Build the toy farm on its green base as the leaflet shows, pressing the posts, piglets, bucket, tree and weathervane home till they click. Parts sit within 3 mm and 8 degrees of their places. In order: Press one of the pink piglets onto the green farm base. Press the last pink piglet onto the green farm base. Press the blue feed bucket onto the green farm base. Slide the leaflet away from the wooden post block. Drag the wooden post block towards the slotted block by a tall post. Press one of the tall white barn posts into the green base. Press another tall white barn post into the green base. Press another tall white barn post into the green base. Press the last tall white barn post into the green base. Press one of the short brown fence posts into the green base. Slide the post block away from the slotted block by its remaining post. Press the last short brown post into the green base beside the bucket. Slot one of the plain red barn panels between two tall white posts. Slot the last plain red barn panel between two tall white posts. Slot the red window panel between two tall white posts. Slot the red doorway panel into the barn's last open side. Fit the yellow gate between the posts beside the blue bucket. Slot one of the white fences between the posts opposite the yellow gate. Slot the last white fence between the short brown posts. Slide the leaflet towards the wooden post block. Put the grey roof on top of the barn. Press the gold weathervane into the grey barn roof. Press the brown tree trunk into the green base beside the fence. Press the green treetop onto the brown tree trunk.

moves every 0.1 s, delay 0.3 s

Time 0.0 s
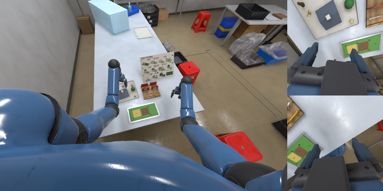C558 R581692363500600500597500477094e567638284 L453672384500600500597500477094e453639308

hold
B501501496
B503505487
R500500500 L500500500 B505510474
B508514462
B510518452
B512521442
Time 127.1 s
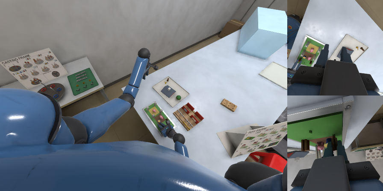C558 R538714308461569560417500445015e555646197 L508653393505599511554488583037e477627318

R500505500
hold
hold
R501502501499499499510
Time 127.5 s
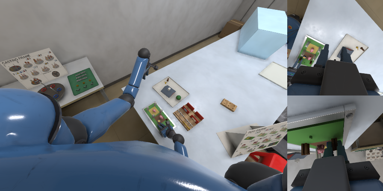C558 R538716308460569561416500445015e555647198 L508653393505599511554488583037e477627319

R501500501499499499509
R501499501
hold
hold
hold
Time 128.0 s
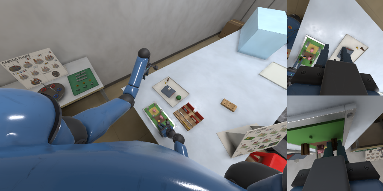C558 R538716307460569560417500444015e555647198 L508653393505599511554488583037e477627318

hold
hold
hold
hold
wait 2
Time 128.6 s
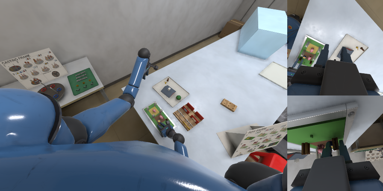C558 R538716308460570560417501444024e555647198 L508653393505599511554488583037e477627318

hold
R499491500
R499482500
R500479499
R502480500499501500496
R509486505498502499500
R518493511496503498500
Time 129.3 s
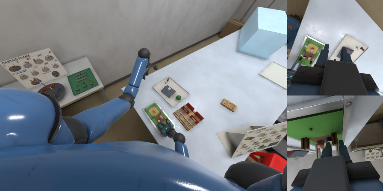C558 R538711308460570560417501444024e555646197 L508653393505599511554488583037e477627318

R532494520492504495500
R545493526488506493500
R552492529487506492500
R554493529486505492500
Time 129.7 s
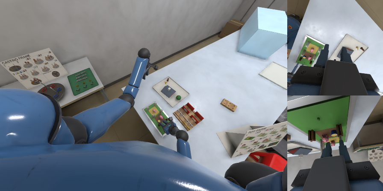C558 R544706311464573558415500447024e553647198 L508653393505599511554488583037e477627318

R554494529486504492500
R553494529486502492500
R553495529486500492500
R553496529486499492500
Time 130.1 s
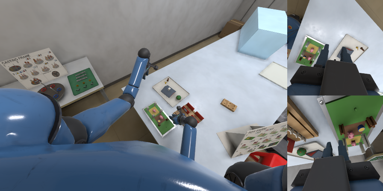C558 R567702323477587544411500454020e553652219 L508653393505599511554488583037e477627318

R553499529485498492500
R553502528486497492500
R552504527487496492500
R549505526488496492500
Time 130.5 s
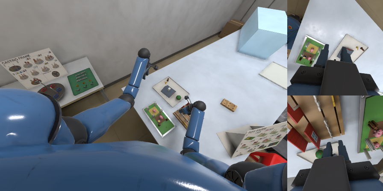C558 R591701336487596524411500454020e564653246 L508653393505599511554488583037e477627318

R537504520491497493500
R523502512494498495500
R510501505
R503500502
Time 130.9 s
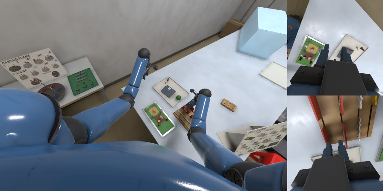C558 R613703347497600504414499449020e577643271 L507653393505599511554488583037e477627318

hold
hold
R499508499500499500500
R499516499500498500500
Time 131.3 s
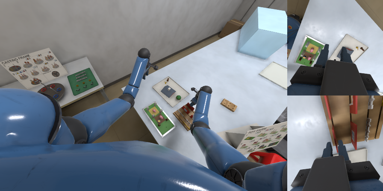C558 R617704350500600500415500448020e581638278 L508653393505599511554488583037e477627318

R499518499
R500516499
R500510499
hold
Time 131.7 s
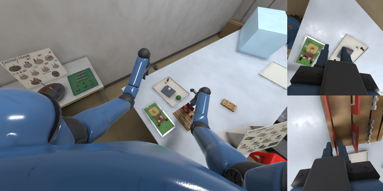C558 R617708349500600500415500447020e581638278 L507653393505599511554488583037e477627318

hold
R499499500500500500480
hold
R500500500
hold
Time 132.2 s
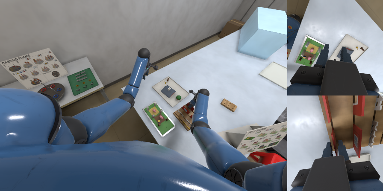C558 R617712349500600500415500447020e581638279 L508653393505599511554488583037e477627318

hold
hold
hold
hold
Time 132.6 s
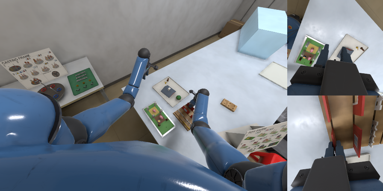C558 R617712349500600500415500447004e581638279 L508653393505599511554488583037e477627318

R500490500
R499480500
R493471500500497500500
R486465499500493500500
R474461500499488500500
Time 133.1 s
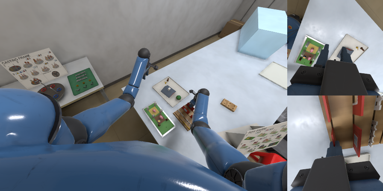C558 R617710349500600500415500447003e581638279 L507653393505599511554488583037e477627318

R462462500499482500500
R451472500499477500500
R444485500499473500500
R441493501500471501500
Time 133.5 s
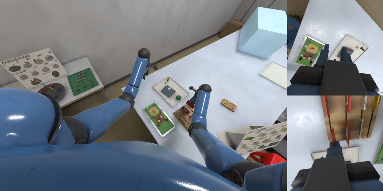C558 R610695349500600501422501438003e577640276 L507653393505599511554488583037e477627318

R441497500500471501500
R441500500500471500500
R441501500500472500500
R441501500499472501500
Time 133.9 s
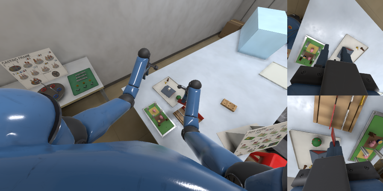C558 R587687350501600500451501413003e568644273 L508653393505599511554488584037e477627318

R442502500499471501500
R442504500500472501500
R442505500500472501500
R443506501500472500500
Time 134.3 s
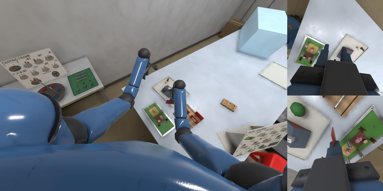C558 R561687350501600500494500400003e559645272 L508653393505599511554488583037e477627318

R447507500500474500500
R460505500501481501500
R475504500500488501500
R488502500
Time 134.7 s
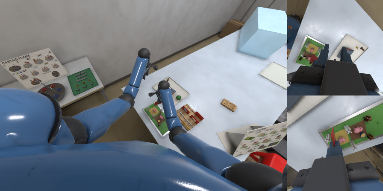C558 R535690350501600500537499407003e550644273 L508653393505599511554488583037e477627318

hold
hold
hold
R501503500
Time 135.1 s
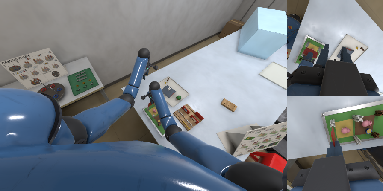C558 R523692350500600500555499417003e546643275 L508653393505599511554488583037e478627318

R502508501500499500500
R502512501
R501515500501500500500
R500520500
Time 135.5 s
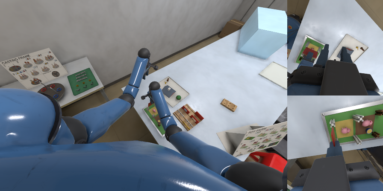C558 R523692351500600500555500416003e545643275 L508653393505599511554488583037e477627318

R500524500
R500525500
R501524500
R501517500
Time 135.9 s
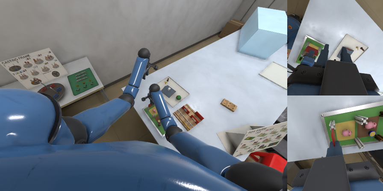C558 R523699351500600500556500417003e546643274 L508653393505599511554488583037e477627318

R500510500
R500504500
hold
hold
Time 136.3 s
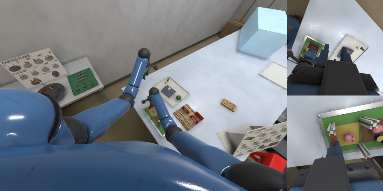C558 R523709351500600500556500417003e546643274 L508653393505599511554488583037e477627318

R501501500500500500511
hold
hold
hold
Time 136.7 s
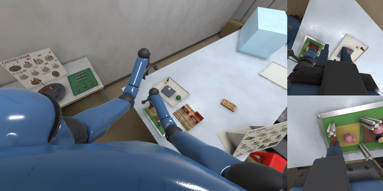C558 R523710351500600500556500417003e546643275 L508653393505599511554488583037e477627318

hold
hold
R499499500
hold
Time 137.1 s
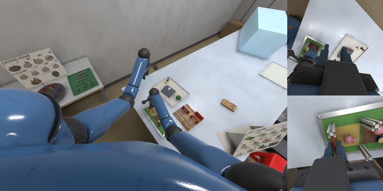C558 R523711351500600500556500417014e546643274 L507653393505599511554488583037e477627318

hold
hold
R500490500
R501479500500500500506
R505468498500499500500
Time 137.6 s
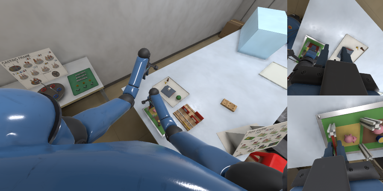C558 R523711351500600500556500417014e546643274 L508653393505599511554488583037e477627318

R512462497500497500500
R530471493500488500500
R548484489499479499500
R556492487499476499500
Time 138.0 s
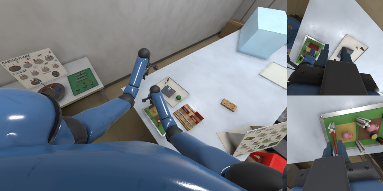C558 R525700350500600501557501418020e546643273 L508653393505599511554488583037e477627318

R558496487500476500500
R559499487500476500500
R559502487499476499500
R559504487499476499500
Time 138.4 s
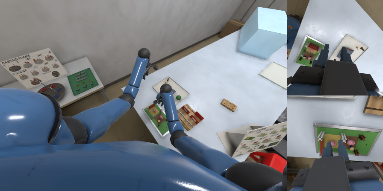C558 R545693346500600501579501438020e553646268 L507653393505599511554488583037e477627318

R558505487500476499500
R558506487500476499500
R559508487500477499500
R559509487500477499500
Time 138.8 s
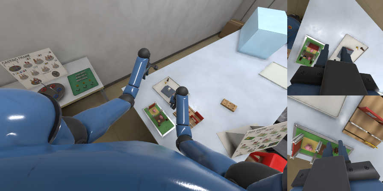C558 R571693340499600500596501471020e561649262 L508653393505599511554488583037e477627318

R558510487500476499500
R557511487500476499500
R557511487500477499500
R557510488500477499500
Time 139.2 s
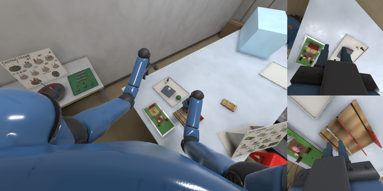C558 R597697334499600500600500506020e567649260 L507653393505599511554488583037e477627318

R553510489500478499500
R541508492500484499500
R526505494500490499500
R513502496500495499500
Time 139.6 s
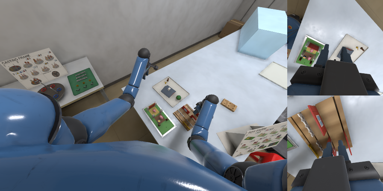C558 R621702329499600500591500541020e576647262 L508653393505599511554488583037e477627318

hold
hold
hold
R500508500
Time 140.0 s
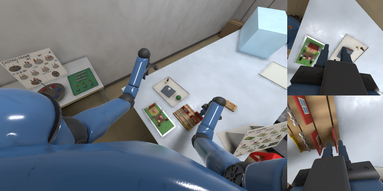C558 R631704326500600500585500553020e582645263 L507653393505599511554488583037e477627318

R500516500500499500500
R500518500
R500516500500500500500
R499509499
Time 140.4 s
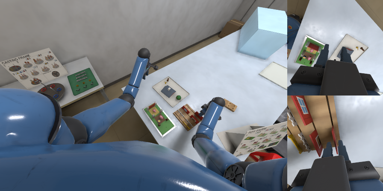C558 R631706326500600500585500553020e582645263 L508653393505599511554488583037e477627318

hold
R500500500
R500500500500500500480
hold
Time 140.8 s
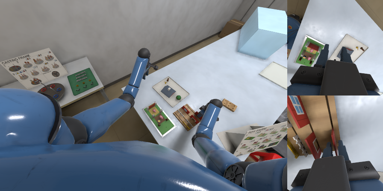C558 R631712326500600500585500553020e582645263 L507653393505599511554488583037e477627318

hold
hold
hold
hold
hold
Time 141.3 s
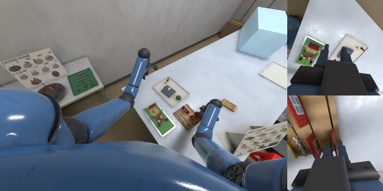C558 R631712326500600500585500553012e582645264 L507653393505599511554488583037e477627318

hold
R500491500
R499481500
R493471501
R484465503
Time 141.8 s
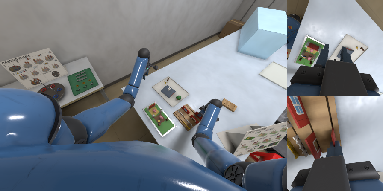C558 R631711326500600500585500553003e582645264 L507653393505599511554488583037e477627318

R472463506
R460465509
R451473511
R446483512
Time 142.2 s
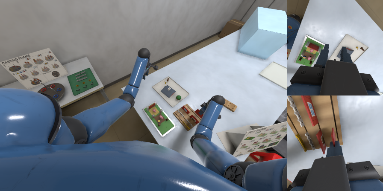C558 R626698328500600501585499553003e580646263 L507653393505599511554488583037e477627318

R444491512500499501500
R443496513
R442499513
R442500512
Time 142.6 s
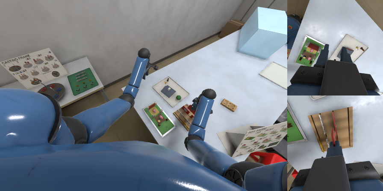C558 R604688332501600500585499553003e572648262 L508653393505599511554488584037e477627318

R442501512500499501500
R442503513
R442504513
R443505513
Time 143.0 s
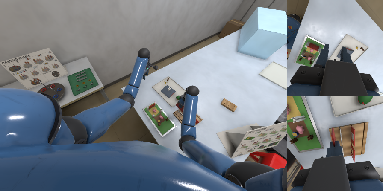C558 R579687338500600500584499554003e565649262 L508653393505599511554488583037e477627318

R444506513500499500500
R448507512
R460506508
R474504505
